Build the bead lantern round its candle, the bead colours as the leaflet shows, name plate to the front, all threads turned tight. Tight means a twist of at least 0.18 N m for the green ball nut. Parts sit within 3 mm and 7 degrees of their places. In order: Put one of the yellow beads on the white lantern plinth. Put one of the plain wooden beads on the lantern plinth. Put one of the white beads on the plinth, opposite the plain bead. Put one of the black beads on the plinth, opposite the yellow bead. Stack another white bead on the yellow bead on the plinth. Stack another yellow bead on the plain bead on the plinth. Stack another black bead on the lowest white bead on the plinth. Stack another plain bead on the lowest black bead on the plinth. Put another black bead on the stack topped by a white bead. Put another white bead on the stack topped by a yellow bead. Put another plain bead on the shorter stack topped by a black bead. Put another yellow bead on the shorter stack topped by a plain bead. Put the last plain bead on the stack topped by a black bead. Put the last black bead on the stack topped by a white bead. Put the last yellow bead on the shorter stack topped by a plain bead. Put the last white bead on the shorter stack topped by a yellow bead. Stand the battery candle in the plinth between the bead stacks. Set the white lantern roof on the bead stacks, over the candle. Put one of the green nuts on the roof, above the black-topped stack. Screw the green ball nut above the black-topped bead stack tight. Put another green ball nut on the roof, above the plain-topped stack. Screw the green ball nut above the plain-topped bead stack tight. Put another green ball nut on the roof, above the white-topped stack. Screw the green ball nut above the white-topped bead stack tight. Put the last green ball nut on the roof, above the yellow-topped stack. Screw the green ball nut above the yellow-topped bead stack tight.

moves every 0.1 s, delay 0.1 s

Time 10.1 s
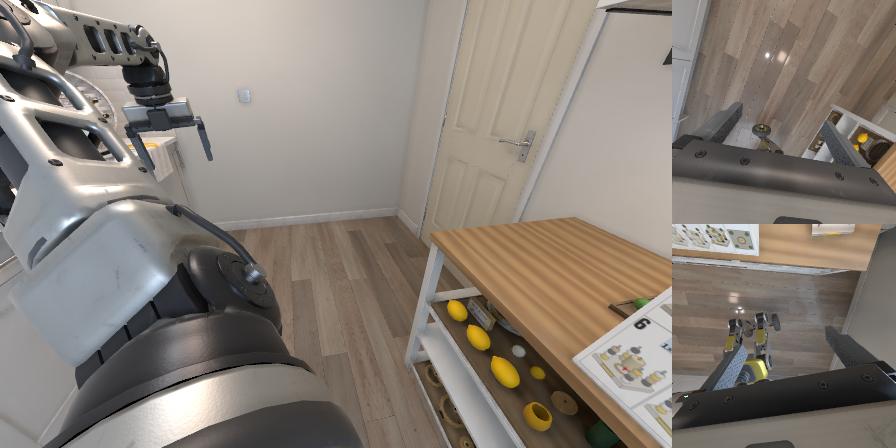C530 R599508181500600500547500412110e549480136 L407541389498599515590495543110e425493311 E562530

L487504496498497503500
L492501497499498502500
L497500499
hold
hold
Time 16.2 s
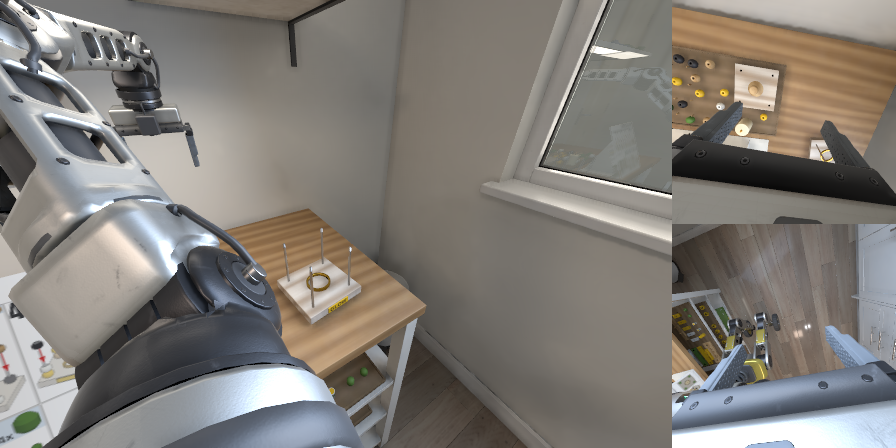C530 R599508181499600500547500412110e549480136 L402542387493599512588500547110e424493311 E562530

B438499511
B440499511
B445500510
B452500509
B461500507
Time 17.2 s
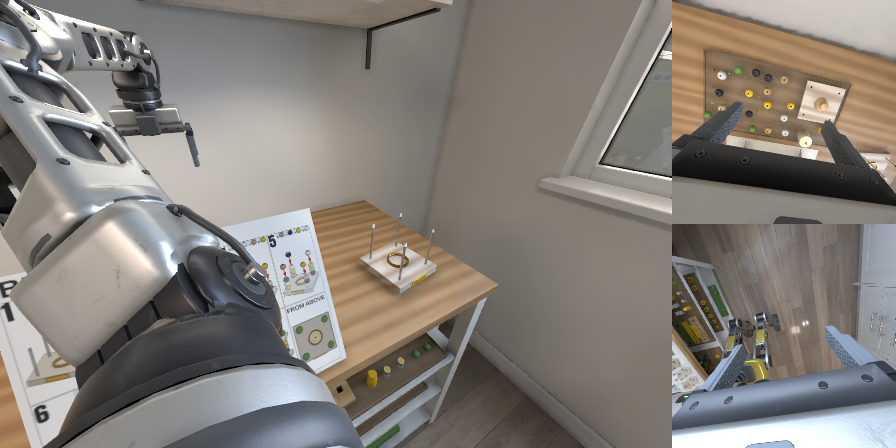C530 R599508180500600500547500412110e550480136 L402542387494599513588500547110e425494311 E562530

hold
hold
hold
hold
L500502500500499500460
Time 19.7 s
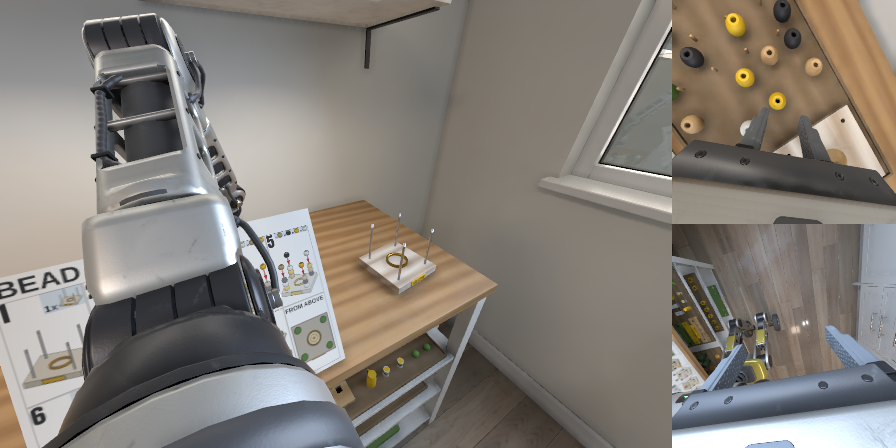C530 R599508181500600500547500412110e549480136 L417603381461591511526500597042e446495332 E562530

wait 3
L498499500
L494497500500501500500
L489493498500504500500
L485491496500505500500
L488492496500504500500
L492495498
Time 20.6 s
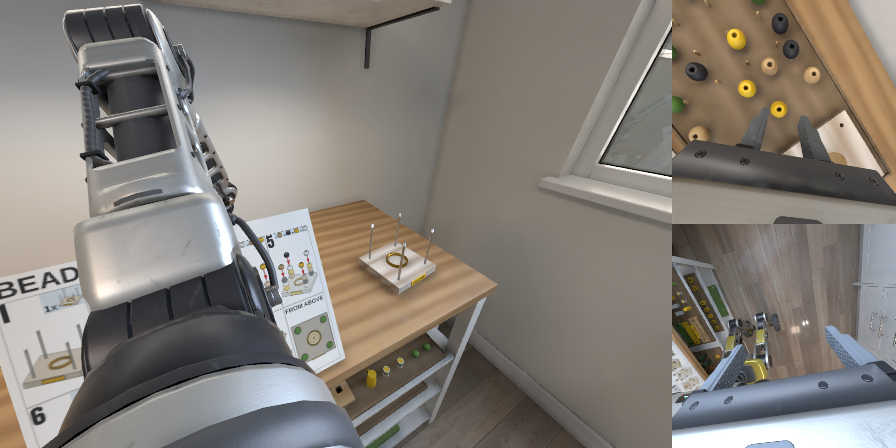C530 R599508181500600500547500412110e549480136 L412600380461591513531500595042e443493328 E562530

L496503499500501500500
L498510500
L499512500
L500509500
hold
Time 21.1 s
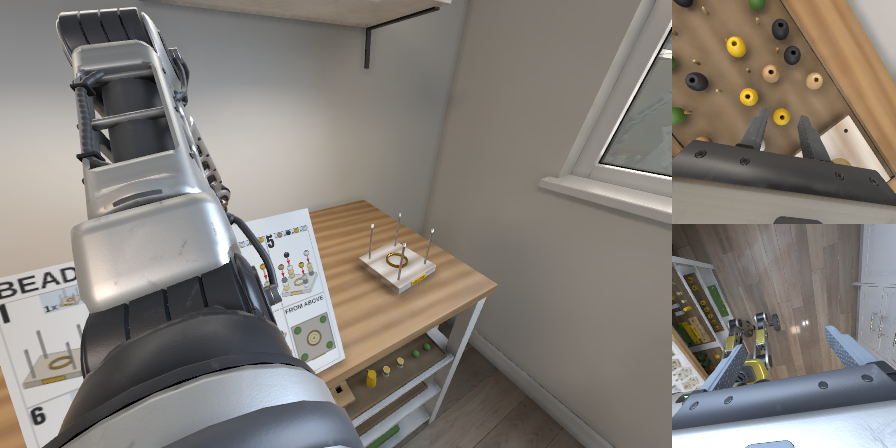C530 R599508181500600500547500412110e549480136 L410602380462591514533500594042e442495330 E562530

L500501500
L500500500
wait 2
L500506500
L500513500
L500518500
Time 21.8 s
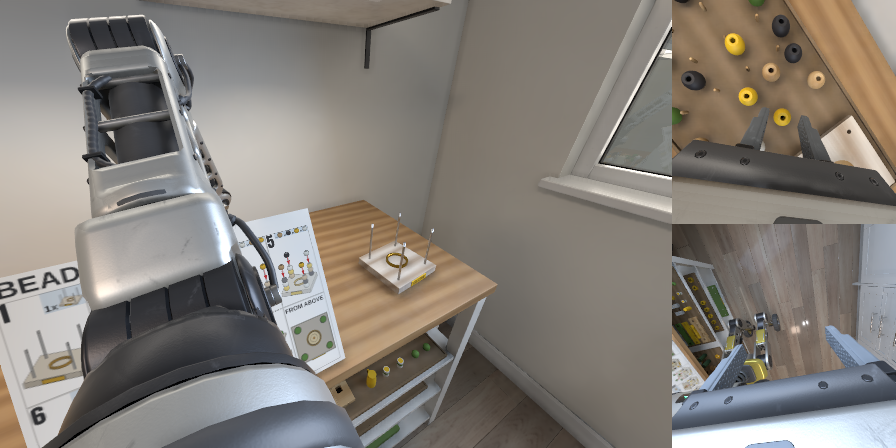C530 R599508181500600500547500412110e549480136 L410604380461591514533500595042e443496331 E562530

L500519500
L500514500
L500508500500500500471
hold
hold
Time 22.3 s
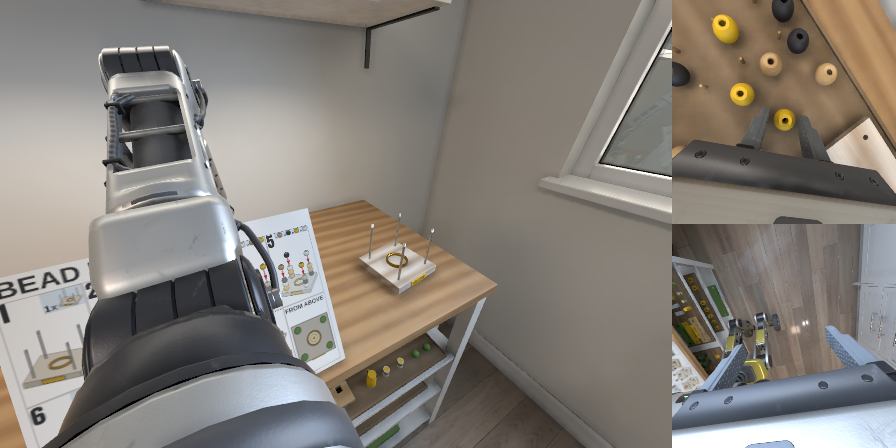C530 R599508181500600500547500412110e549480136 L410612380462591513533500595028e444502335 E562530

hold
L500499500
L500494500
L501486500e495491491
L503473502500501500500
L506464503499502500500
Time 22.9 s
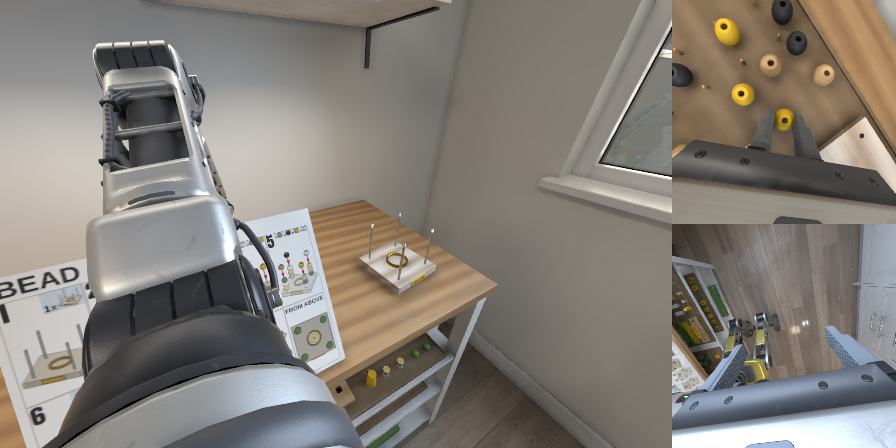C530 R599508181500600500547500412110e549480136 L410609380462591514533500594026e443500333 E562530

L517464508499505500500
L529470514500509500500
L539478519500513500500
L545485521500515500500
L548489519500516500500
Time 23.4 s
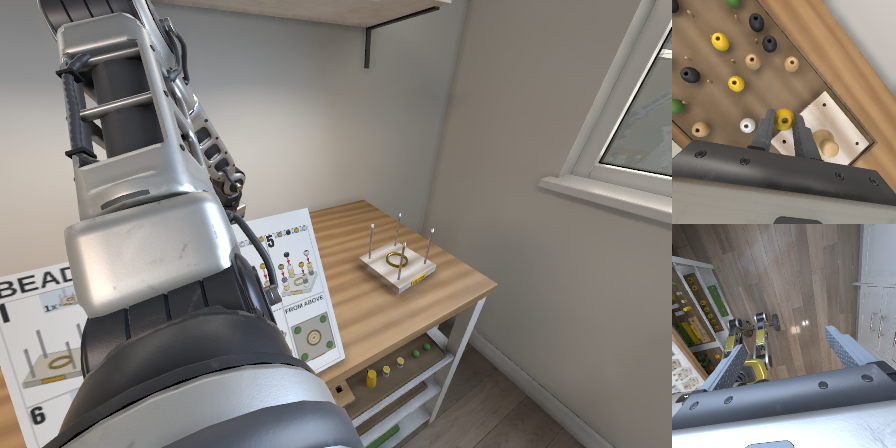C530 R599508181500600500547500412110e549480136 L425591387464591519548500588026e446489327 E562530

L549489517500517499500
L550488515500518499500e505498501
L550488513500519500500e505498501
L551489510500519500500e506498501
L552489506500520499500
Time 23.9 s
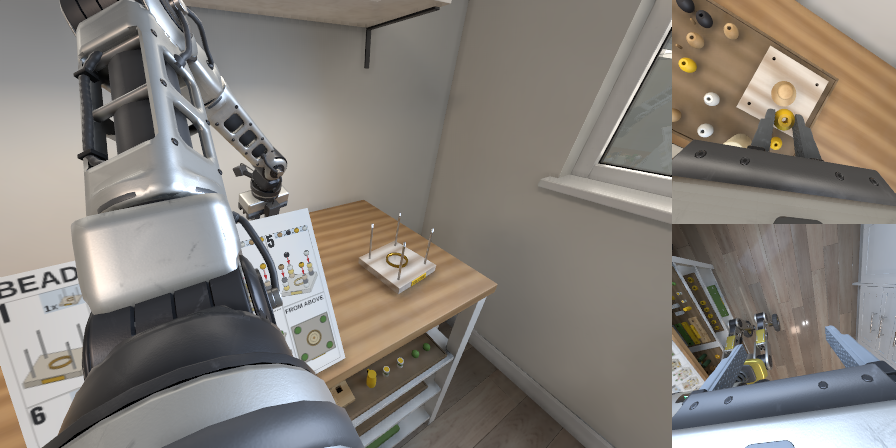C530 R599508181500600500547500412110e549480136 L453585395473591530575501566026e451487327 E562530

L552489503500521499500
L551489501500522500500
L552490497500523500500
L552490494500523499500
L551489491500524499500
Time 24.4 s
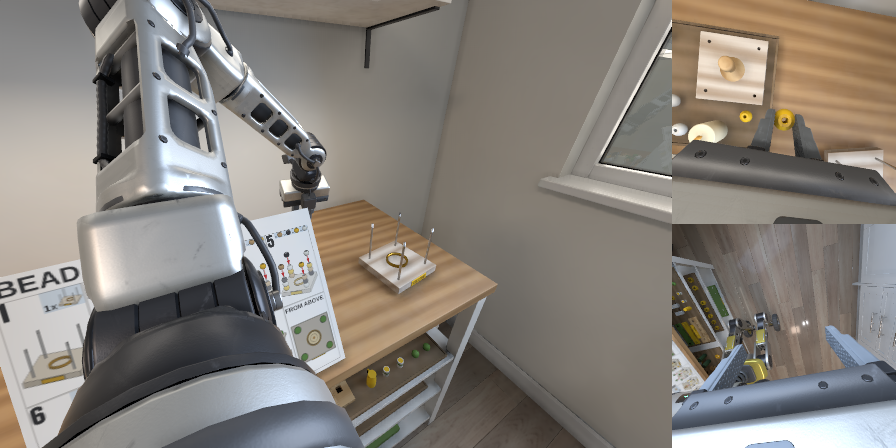C530 R599508181500600500547500412110e549480136 L479579396485591538594501534026e453486328 E562530

L551490488500525499500
L550491484500525499500
L549491482500525500500
L548491479500525500500
L547492477500525499500
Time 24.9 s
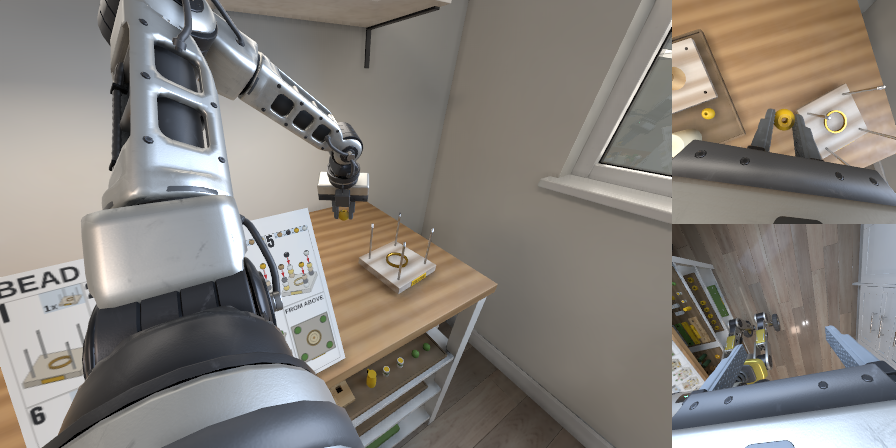C530 R599508181500600500547500412110e549480136 L510573387507591540598501483026e456487329 E562530

L545492476500524499500
L543493475499524500500
L538494477500521500500
L531497481500517499500
L522506487499512499500
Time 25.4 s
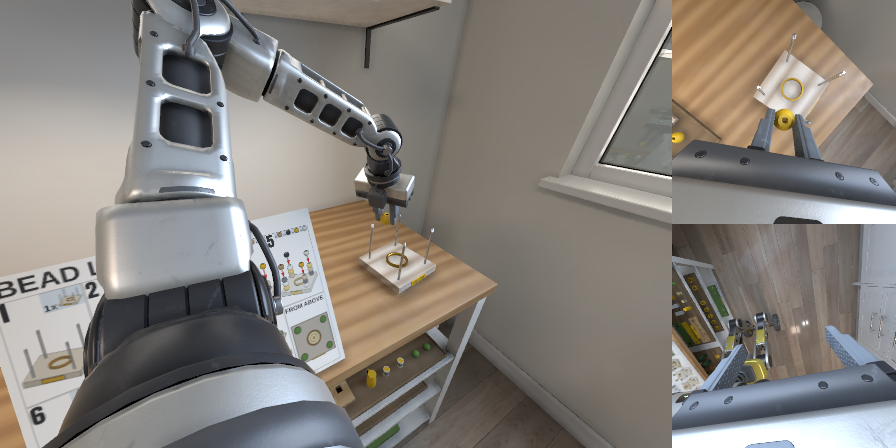C530 R599508181500600500547500412110e549480136 L531570375522591534584501445026e459489332 E562530

L513514492499508499500
L506515497
L502511499
L500506500
hold
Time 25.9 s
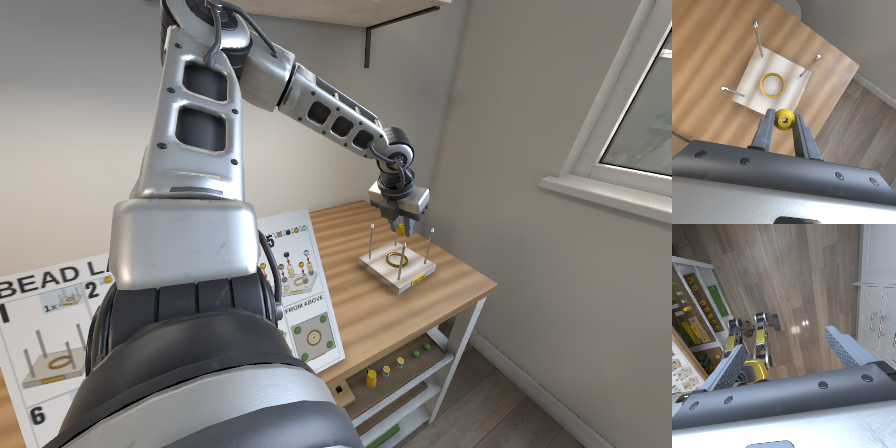C530 R599508181500600500547500412110e549480136 L538575371527591530576499435026e462491335 E562530

hold
hold
hold
L502501498
L504502496
L505503496
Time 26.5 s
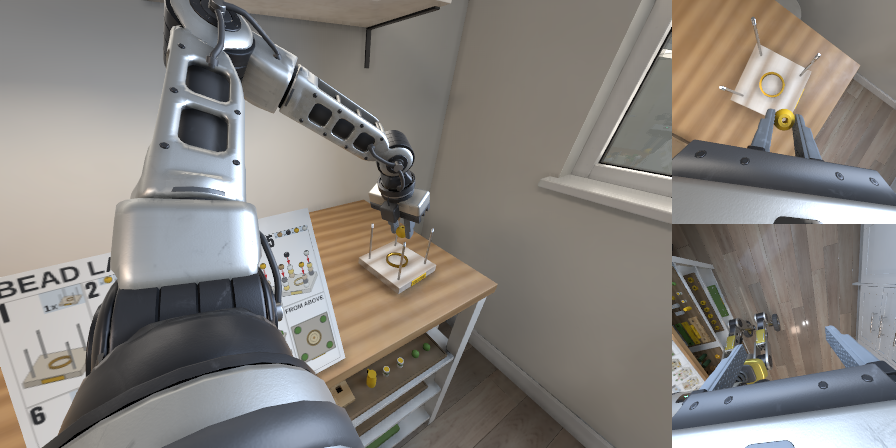C530 R599508181500600500547500412110e549480136 L539576371527591530576499435026e463491335 E562530

L505502496
hold
hold
hold
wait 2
L500504500
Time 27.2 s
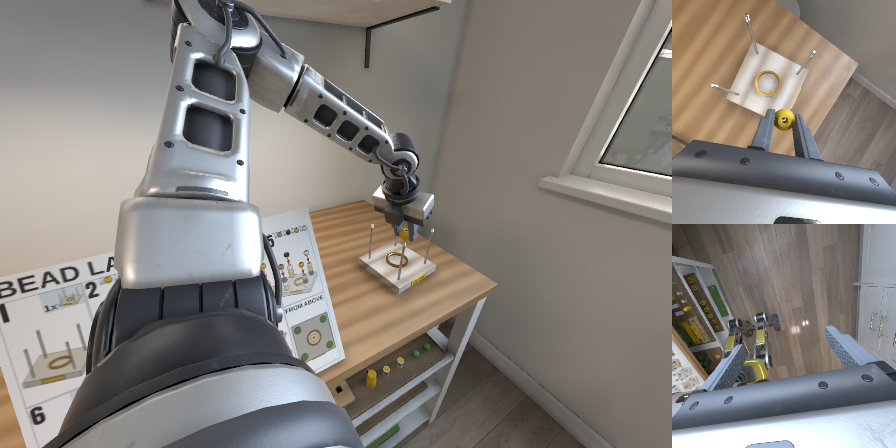C530 R599508181500600500547500412110e549480136 L540577370527591530576499435026e465491335 E562530

L500508500501500501500
L500510500
L500511500500500500500
L499518500
L500525500
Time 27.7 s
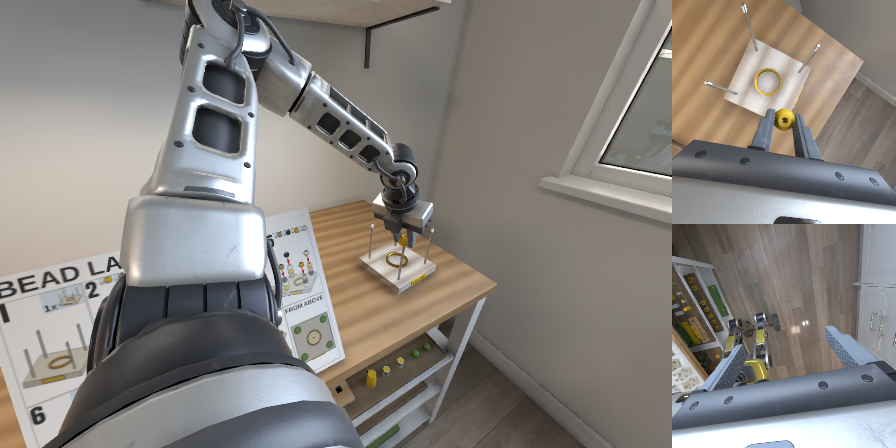C530 R599508181500600500547500412110e549480136 L540583370527591531576500435026e468492336 E562530

L500531500
L500533500e510516512
L500533500e508520513
L499532501e511517511
L500527500
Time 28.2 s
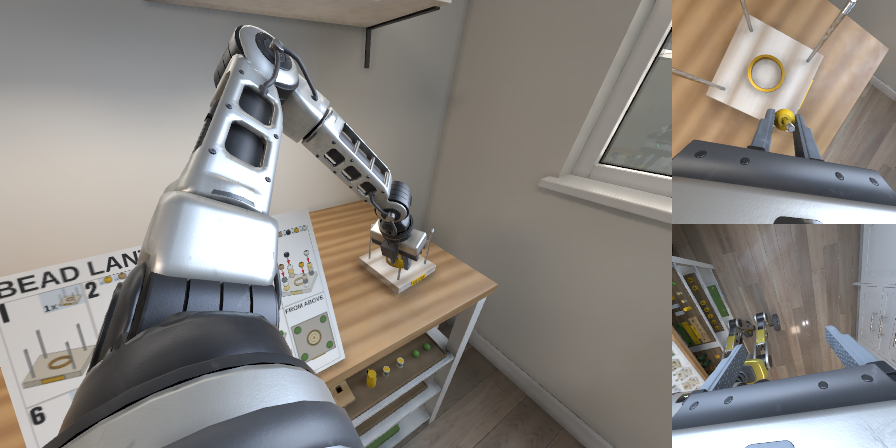C530 R599508181500600500547500412110e549480136 L540601370526591531576500435026e475500342 E562530

L500521500
L500514500
L500508500
hold
L500501500
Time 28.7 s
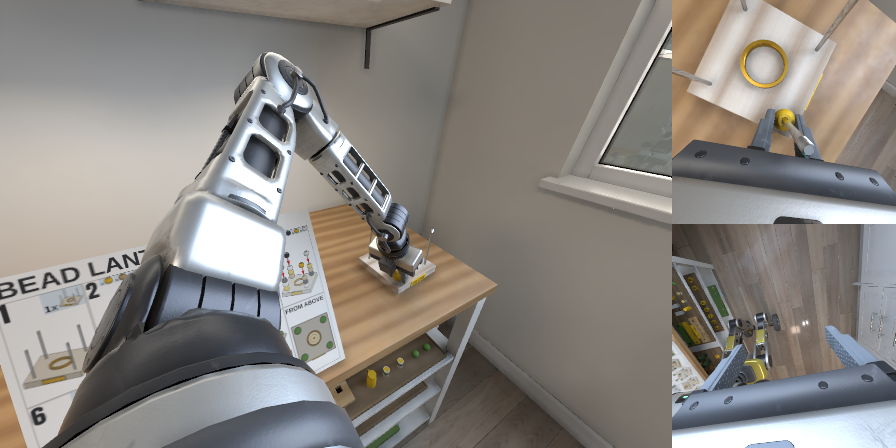C530 R599508181500600500547500412110e549480136 L540608370526591531576500435026e478504344 E562530

L500500500
hold
L500500500500500500513
hold
hold
hold
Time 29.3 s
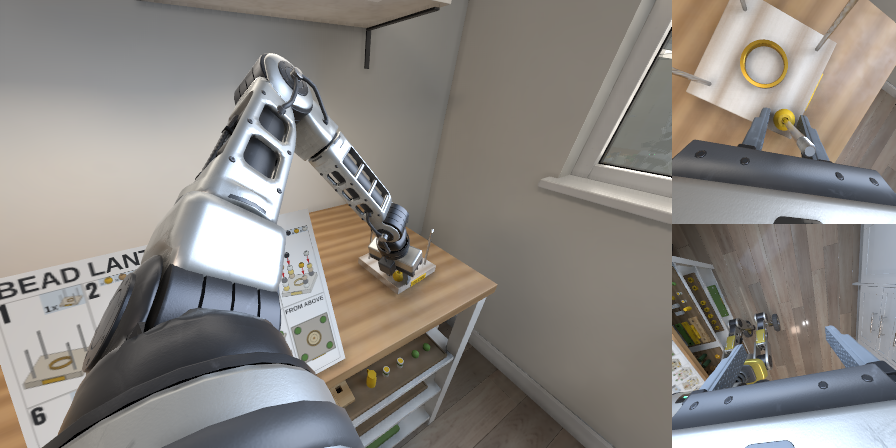C530 R599508181500600500547500412110e549480136 L540608370527591531576500435039e478504344 E562530

L500499500
L500493500
L500486500
L500473500
L500461500
L498453501500499500500
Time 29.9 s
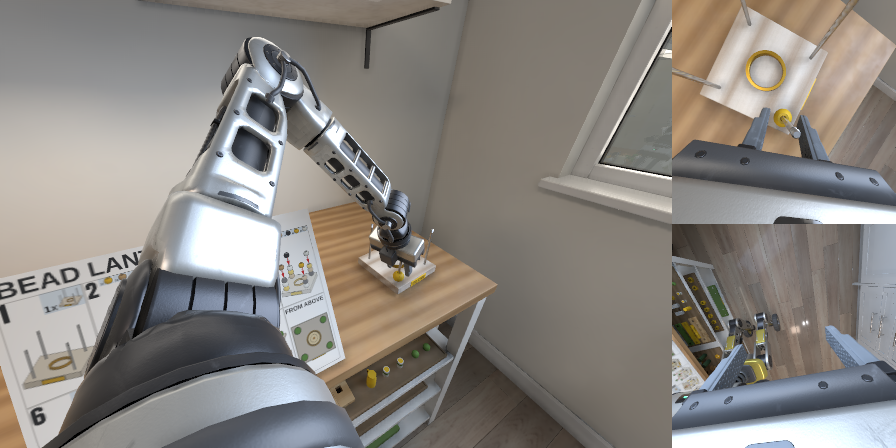C530 R599508181500600500547500412110e549480136 L540599370527591531576500435039e475501342 E562530

L494450503500497500500e476481485
L486452507500494500500e473484484
L477456512500491501503e471488484
L467467518500486501500e473491486
L460479522500482500500e476493487
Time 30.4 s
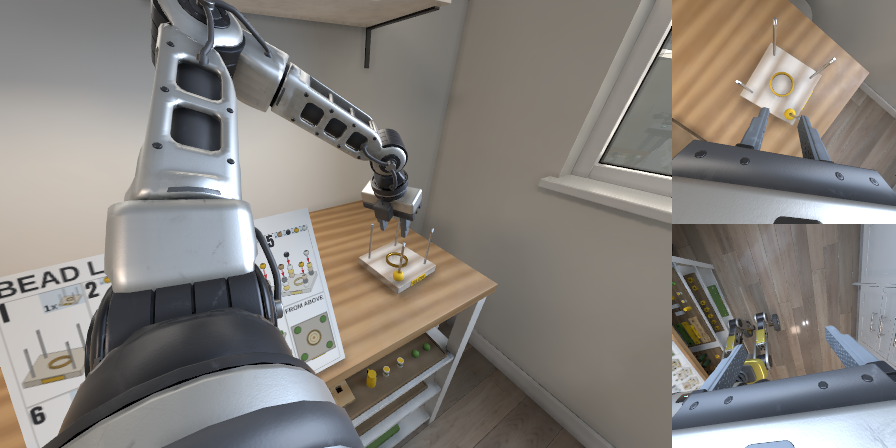C530 R599508181500600500547500412110e549480136 L532573374523591534583500444042e460491334 E562530

L455492524500481500500e480495489
L453501525500480501500e485497491
L453505525500479501500e489498492
L452506524500480500500e491498493
L451506522500481500500e491498494
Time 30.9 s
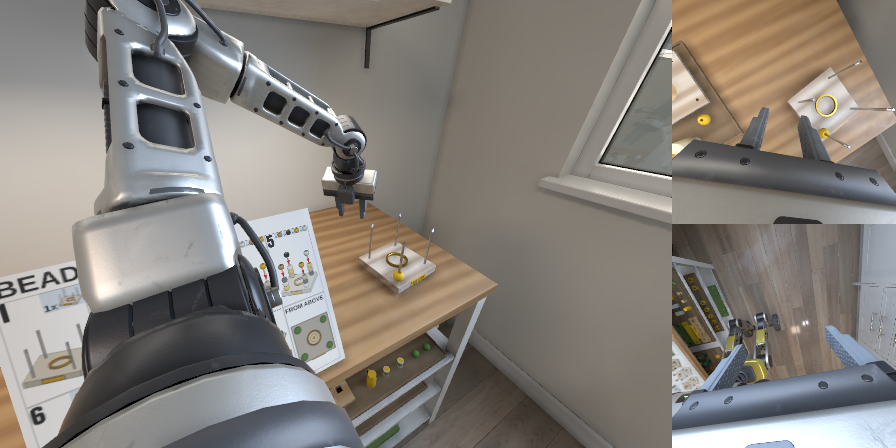C530 R599508181500600500547500412110e549480136 L504572388508591540598500482042e448489327 E562530

L451507519500481501500e492499495
L450508516501481501500
L449508514501482500500
L448507511500482500500
L448508508500483501500
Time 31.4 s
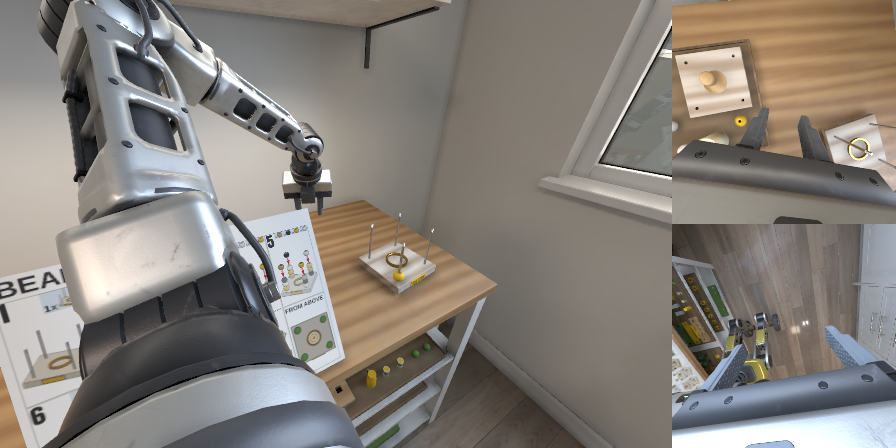C530 R599508181500600500547500412110e549480136 L479575396495591540599499514042e444488325 E562530

L448509505500484501500
L448509502500485500500
L448508500500486500500
L448509497500487501500
L448509494500488501500
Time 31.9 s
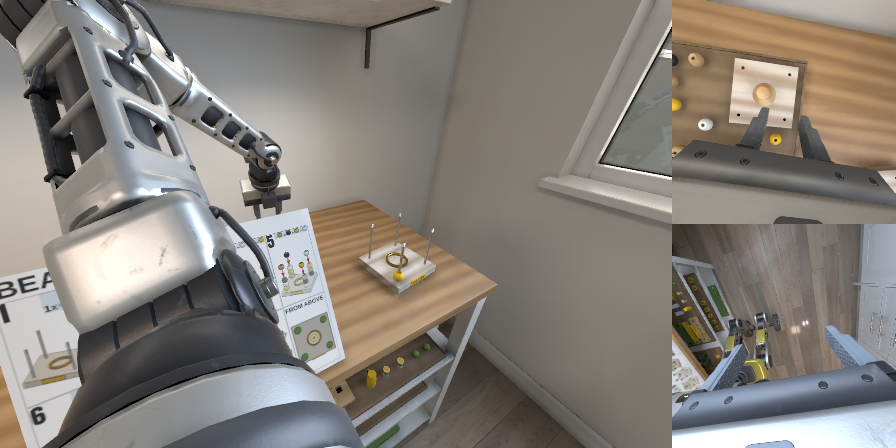C530 R599508181500600500547500412110e549480136 L450580398484591537591500542042e439489322 E562530

L449509491500488500500
L449509488500489500500
L450509486500490501500
L451510484500491501500
L451510482500492500500
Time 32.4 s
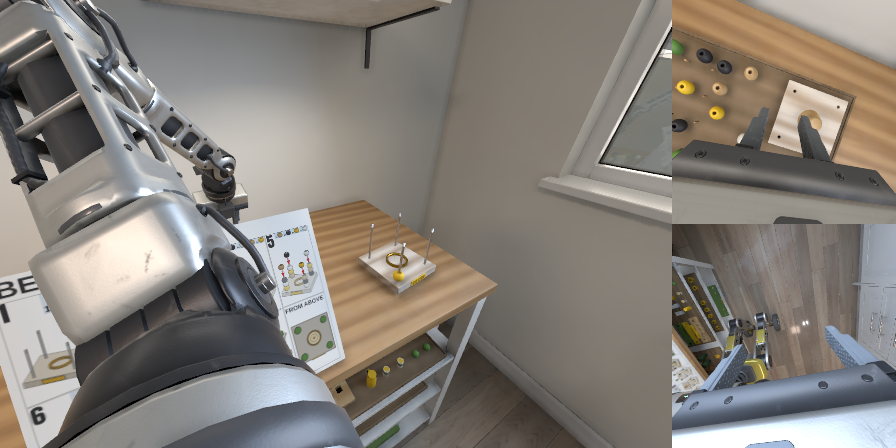C530 R599508181500600500547500412110e549480136 L419586391475591532579500561042e432491317 E562530

L452509480500493500500e482506486
L453510478500494500500e483507486
L458515479500494501500e486509491
L465521482500495501500e488512497
L478525488
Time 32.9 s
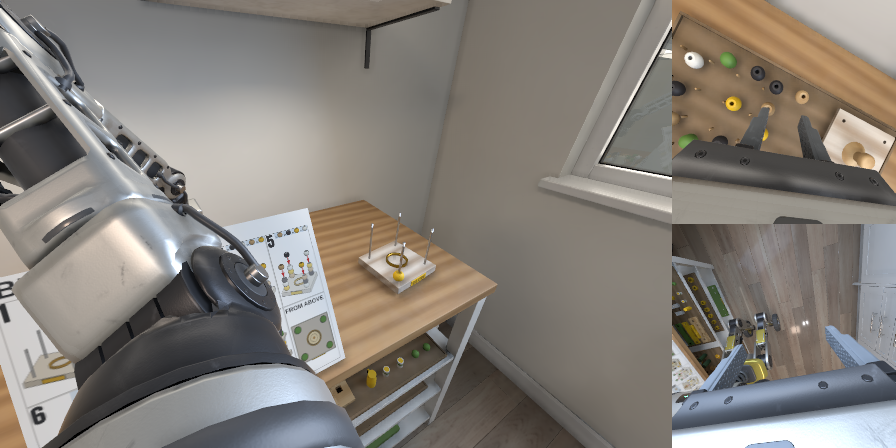C530 R599508181500600500547500412110e549480136 L394594380472591529571500570042e423496311 E562530

L489526494500499500500
L496521498
L499513500
L500506500
hold
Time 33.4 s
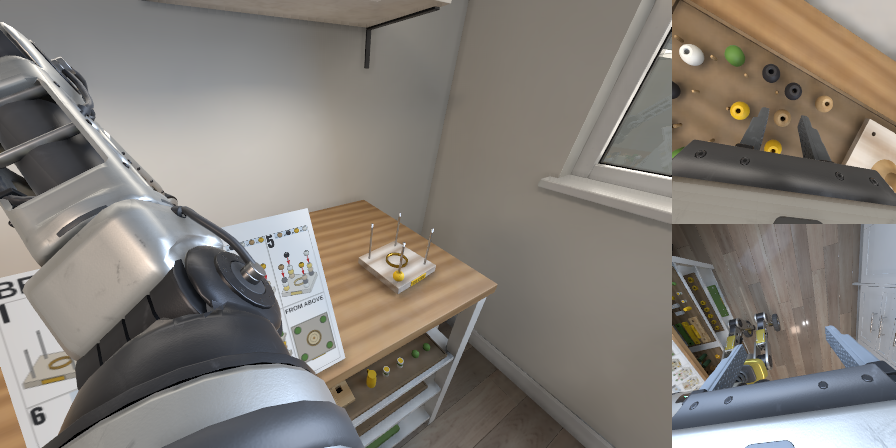C530 R599508181500600500547500412110e549480136 L392604378471591529571500571042e422500315 E562530

hold
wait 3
L501506500
L501512500
L501517500
L501517500
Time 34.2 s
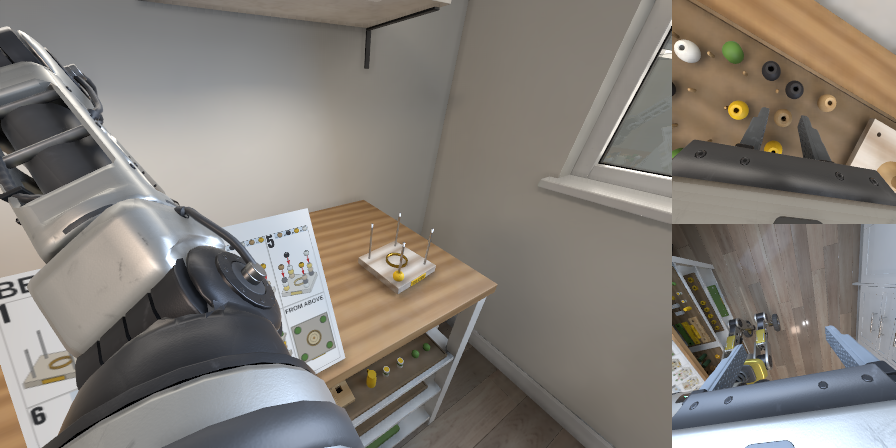C530 R599508181500600500547500412110e549480136 L392607378471591529571500571042e423503318 E562530

L501513500
L501507500
L500503500
hold
hold
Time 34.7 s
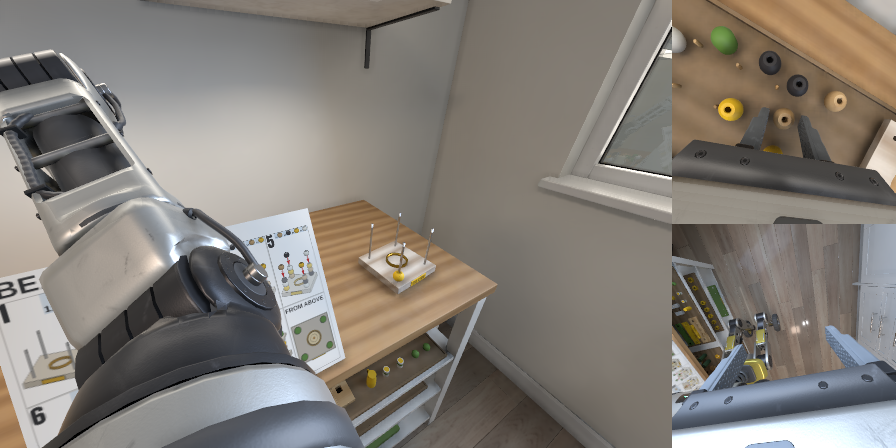C530 R599508181500600500547500412110e549480136 L392612378471591529571500571042e424505321 E562530

L500500500500500500470
hold
hold
hold
L500498500
L500493500
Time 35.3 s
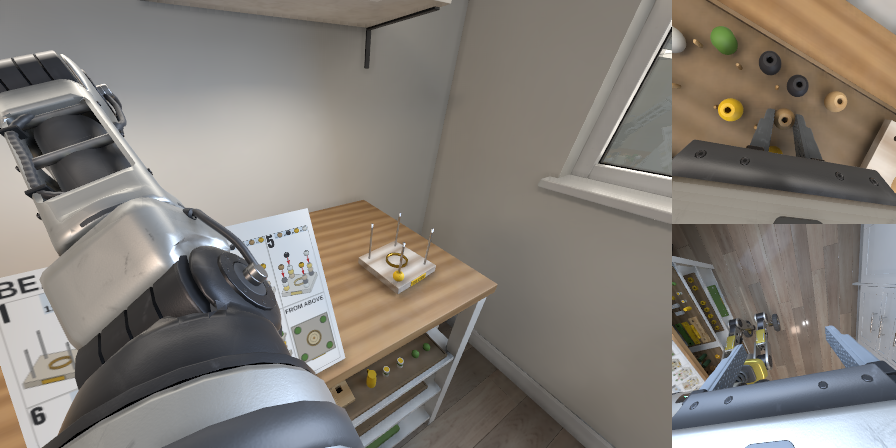C530 R599508181500600500547500412110e549480136 L392612378471591529571500571027e424505321 E562530

L500486500
L501473501
L505462502e496481477
L515461505499502500500
L526466510499504500500
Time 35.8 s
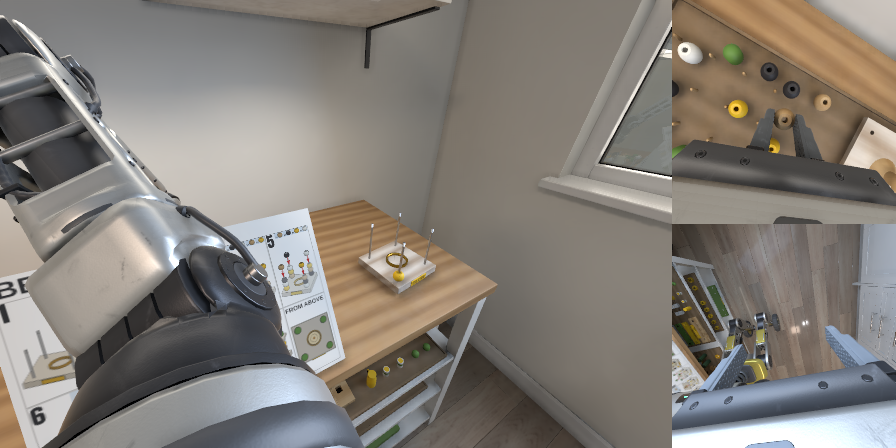C530 R599508181500600500547500412110e549480136 L394598379471591529571500570027e424496313 E562530

L538474515500505500500
L545481517500506500500
L548485517500506500500
L549486516500507499500e514491506
L550486514500507499500e512493505
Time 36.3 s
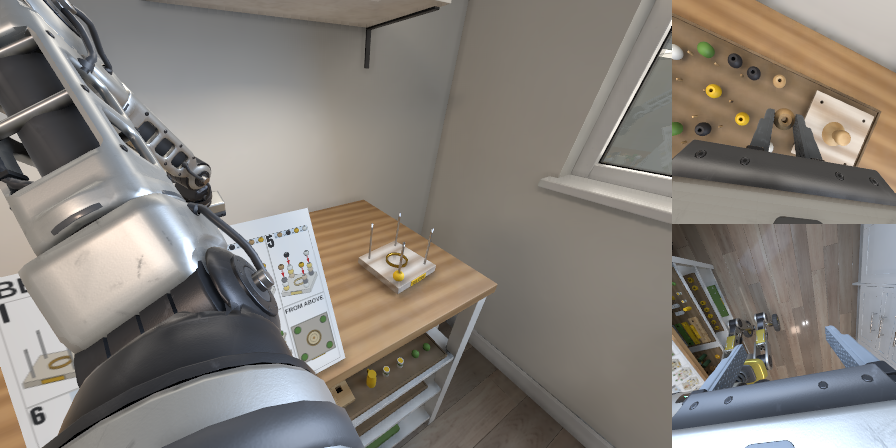C530 R599508181500600499547500412110e549480136 L417586387474591532578501562027e433488315 E562530

L550486512500507500500e513493506
L551487511500508500500
L551488510500508499500
L551488509500508499500
L552488507500508500500
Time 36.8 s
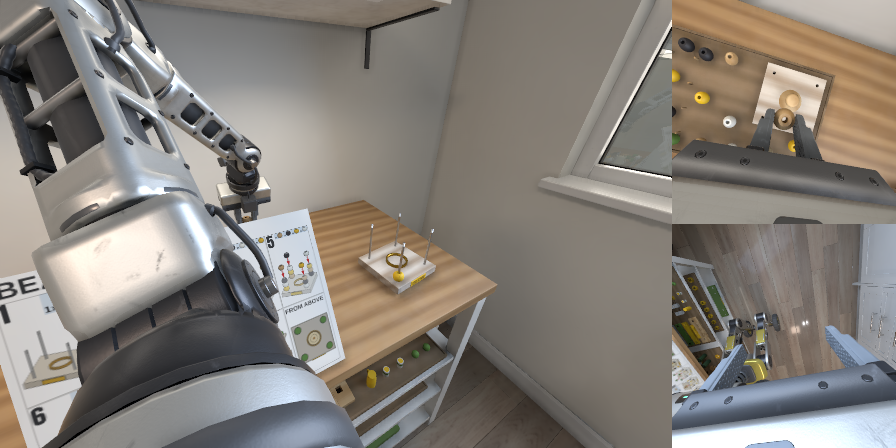C530 R599508181500600500547500412110e549480136 L442579393479591535586500552027e439486318 E562530

L552488506500509500500
L552489504500509499500e504506509
L552489503500509499500e502508510
L552489502500509500500e510505511
L553490501500509500500e517502512
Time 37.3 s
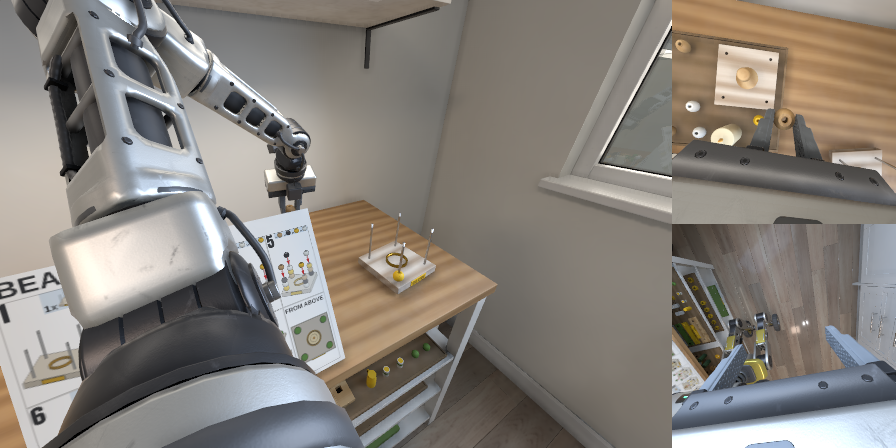C530 R599508181500600500547500412110e549480136 L474572396485591538594500535027e447487324 E562530

L553490499500510499500
L552490498500510499500
L552491496500510500500
L553492495500510500500
L551494494500510499500e519507513
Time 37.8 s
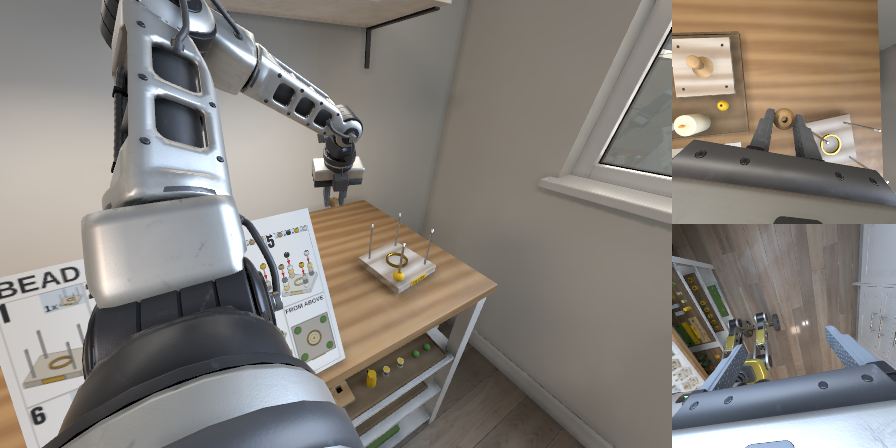C530 R599508181500600500547500412110e549480136 L501567395492591540598501519027e456487329 E562530

L544501495500509499500e517510513
L536510496500507499500e520508510
L524519497501505500500e518507508
L512524498e512507507
L504521499500501499500e507506506
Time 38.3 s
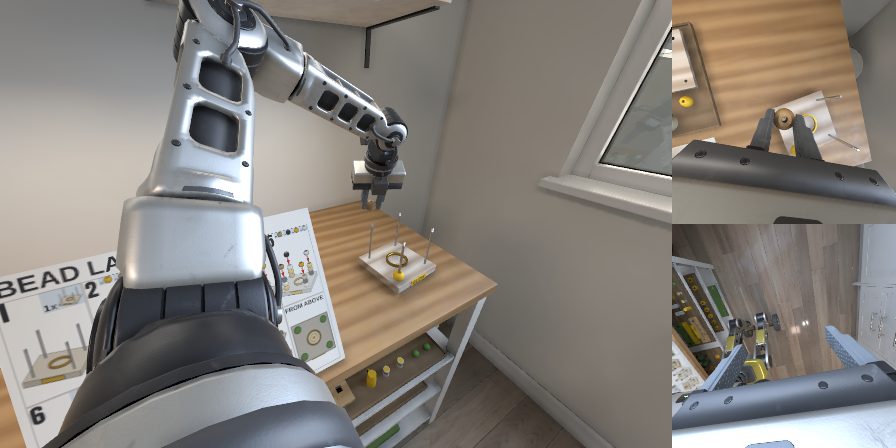C530 R599508181500600500547500412110e549480136 L522570392497591541600501504027e467491335 E562530

L500514500
L499507500
hold
hold
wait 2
L500503500
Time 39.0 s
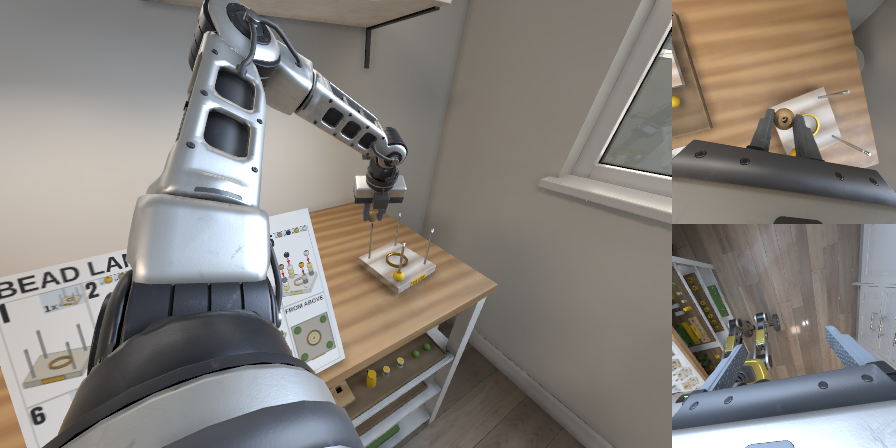C530 R599508181500600500547500412110e549480136 L523577392498591541600500504027e469493337 E562530

L501507500
L500510499
L500512499
L500519500
L500526500
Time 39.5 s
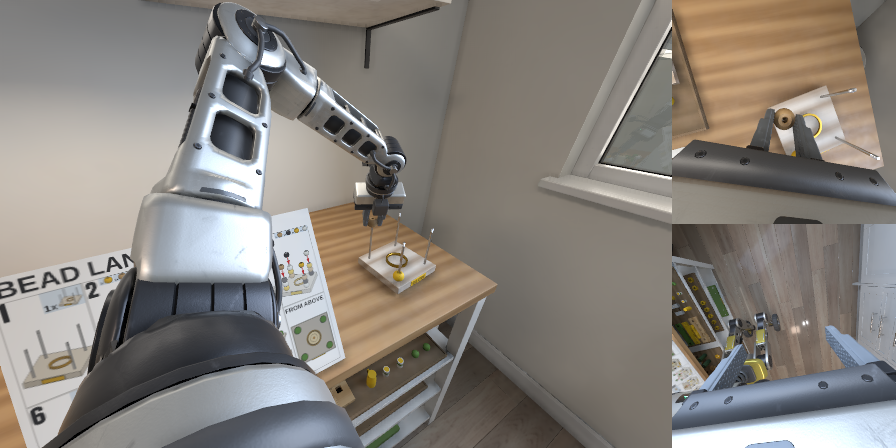C530 R599508181500600500547500412110e549480136 L524583392498591541600500504027e472495339 E562530

L500530500
L500532500
L500533500
L500532500
L500526500
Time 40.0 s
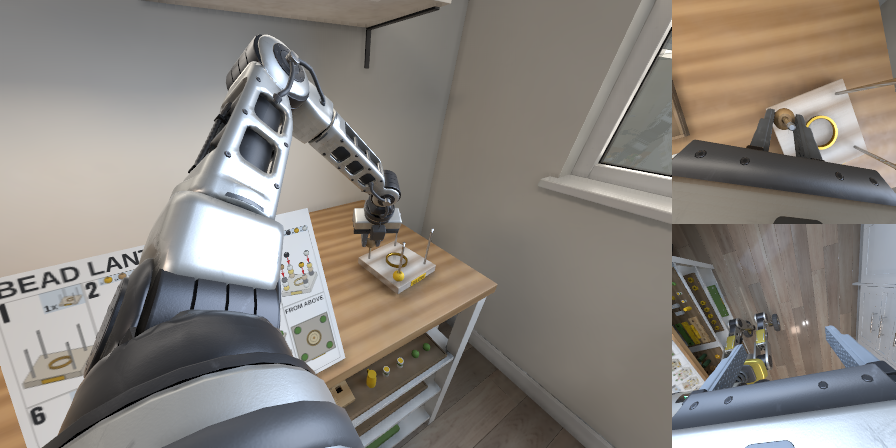C530 R599508181500600500547500412110e549480136 L523601392498591541600500504027e479502343 E562530

L500520500
L500513500
L500508500
hold
hold
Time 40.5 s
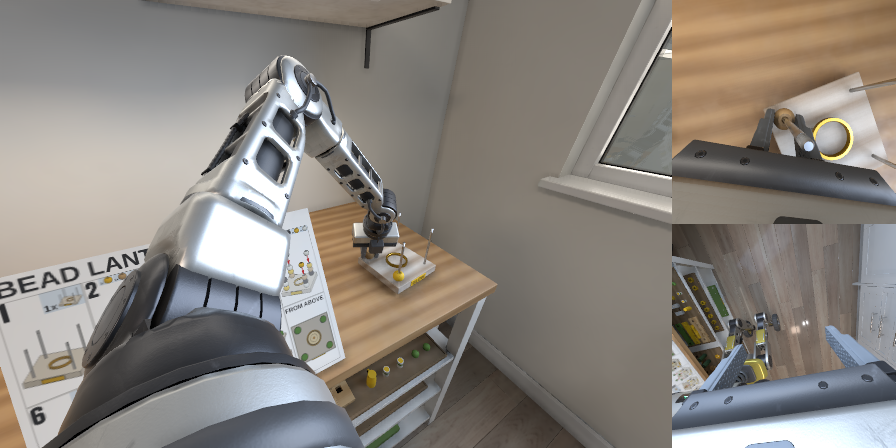C530 R599508181500600500547500412110e549480136 L523608392498591541600500504027e482505344 E562530

L500500500
hold
L500500500500500500512
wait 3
L500499500
L500493500
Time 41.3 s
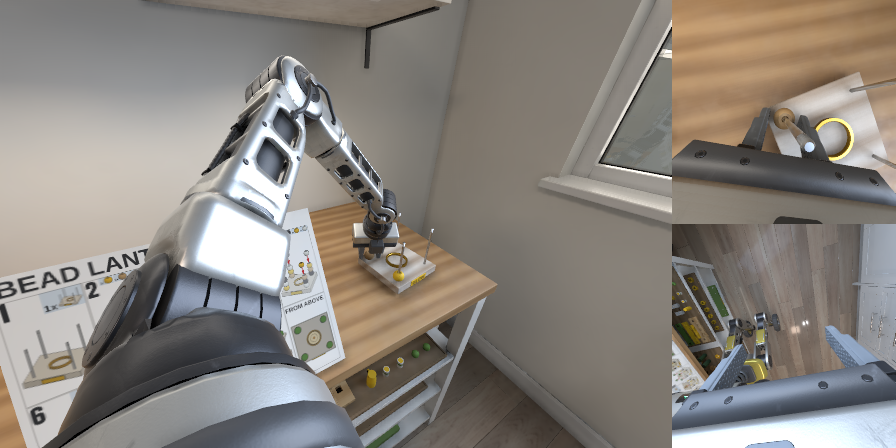C530 R599508181500600500547500412110e549480136 L523608392498591541600500504039e482505344 E562530

L500485500
L500473500
L500461500
L498452500500499500500
L494450501500497500500
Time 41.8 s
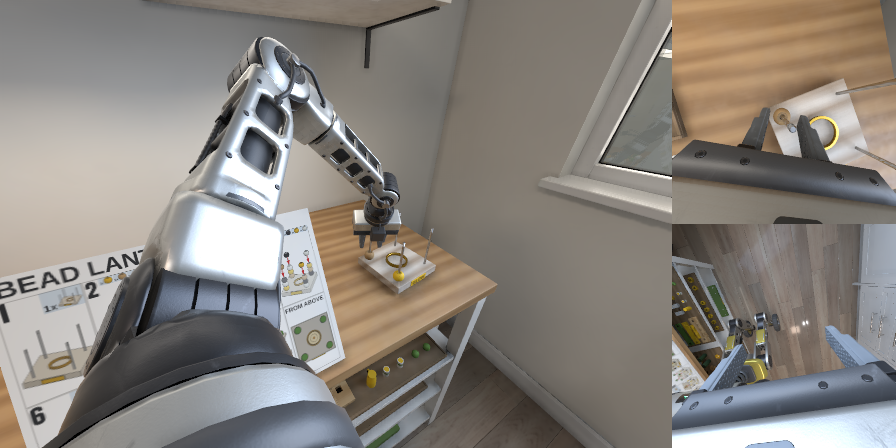C530 R599508181500600500547500412110e549480136 L523593392499591541600500504039e474497340 E562530

L485457503500493501500
L474468506500487501503
L462484508500481500500
L452498510500477500500
L448506509500474500500
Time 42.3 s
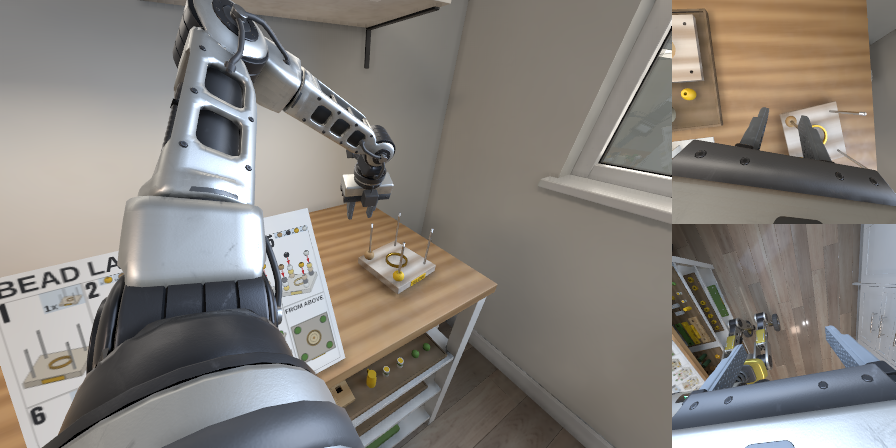C530 R599508181500600500547500412110e549480136 L509576395489591539596500527042e463492335 E562530

L447508508500473500500
L447509505500473501500
L447510502500473501500
L447510499500473500500
L447511496500472500500
